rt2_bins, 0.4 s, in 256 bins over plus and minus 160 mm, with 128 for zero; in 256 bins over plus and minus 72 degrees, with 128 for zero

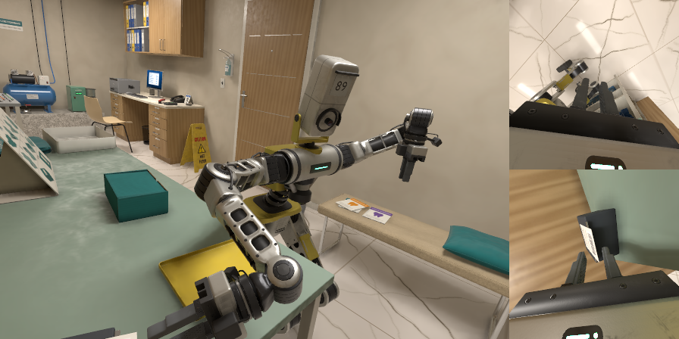R 396 -711 90, -28 -90 -33, 9 32 -94, 30. L 330 189 192, 1 0 -100, 71 -70 1, 20. Base. Camera 708 -829 476, -72 62 -31, 62 78 10

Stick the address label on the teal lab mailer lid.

0 121 103 123 124 129 128 185 128 128 128 128 128 128 208 128 128 128
